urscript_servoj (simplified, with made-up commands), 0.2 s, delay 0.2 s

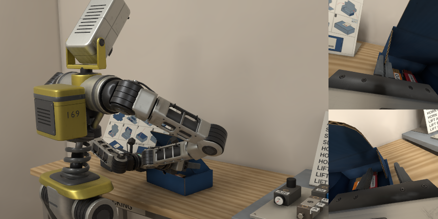R joints 57 35 -116 121 -28 -97 114, 417 -120 117, 96 -4 -29, -5 -100 -4, 60. L joints 37 30 -101 106 -52 -91 109, 426 89 100, 100 3 -7, 3 -100 4, 2. Torso joints 477. Base. Camera -741 -1299 617, 65 74 -17, 75 -66 -2
right: servoj([0.9973, 0.6109, -2.0179, 2.1185, -0.4944, -1.6895, 1.9908])
right: rq_move(115)
left: servoj([0.6524, 0.5236, -1.7608, 1.8576, -0.9149, -1.5820, 1.9043])
left: rq_move(250)
set_torso([0.477])
set_base([0.000, 0.000, 0.0000])

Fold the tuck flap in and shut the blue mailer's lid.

right: servoj([0.9356, 0.6580, -2.0394, 2.2343, -0.5687, -1.7821, 1.8285])
left: servoj([0.6517, 0.5238, -1.7582, 1.8600, -0.9013, -1.5805, 1.8993])
left: rq_move(254)
set_base([0.000, 0.000, -0.0001])
